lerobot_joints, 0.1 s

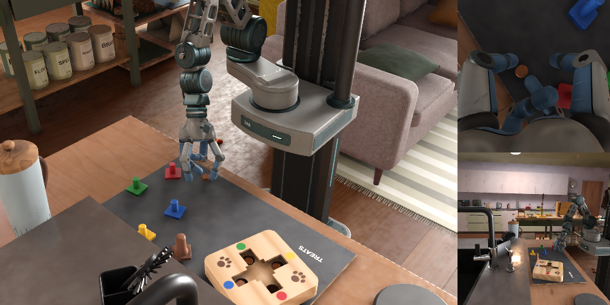R joints 105 -109 29 136 -19 -10 79, 386 -30 802, 40 34 -85, 31 -92 -22, 21, tips 0 -47 158, 48 0 158, 0 -7 143, 23 0 98. Torso joints 564. Camera 1205 759 1712, -62 -51 -59, -64 77 0
{"j1.pos": 105.3, "j2.pos": -109.1, "j3.pos": 28.8, "j4.pos": 135.5, "j5.pos": -18.6, "j6.pos": -9.9, "j7.pos": 79.2, "grip.pos": 13, "thumb_x.pos": 0.0, "thumb_y.pos": -47.2, "thumb_z.pos": 157.8, "index_x.pos": 47.8, "index_y.pos": 0.0, "index_z.pos": 157.7, "middle_x.pos": 0.0, "middle_y.pos": -7.5, "middle_z.pos": 143.1, "ring_x.pos": 23.5, "ring_y.pos": 0.0, "ring_z.pos": 98.3, "t1.pos": 563.9}

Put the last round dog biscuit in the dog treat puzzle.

{"j1.pos": 105.3, "j2.pos": -109.1, "j3.pos": 28.7, "j4.pos": 135.6, "j5.pos": -18.6, "j6.pos": -9.9, "j7.pos": 79.3, "grip.pos": 12, "thumb_x.pos": 0.0, "thumb_y.pos": -42.2, "thumb_z.pos": 157.8, "index_x.pos": 47.6, "index_y.pos": 0.0, "index_z.pos": 157.6, "middle_x.pos": 0.0, "middle_y.pos": -7.2, "middle_z.pos": 143.3, "ring_x.pos": 23.4, "ring_y.pos": 0.0, "ring_z.pos": 98.7, "t1.pos": 563.9}
